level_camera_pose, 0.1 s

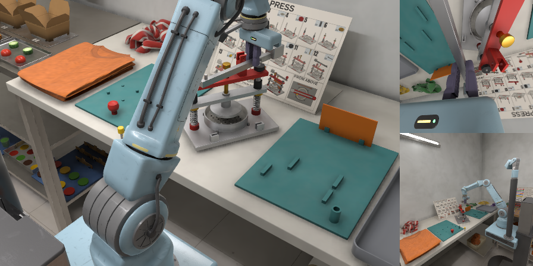R 122 488 984, 0 100 0, -64 0 76, 12. Base. Camera 1580, -1 59 81, 100 2 0
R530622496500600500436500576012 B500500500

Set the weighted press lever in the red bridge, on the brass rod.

R527619504501600500456501590000
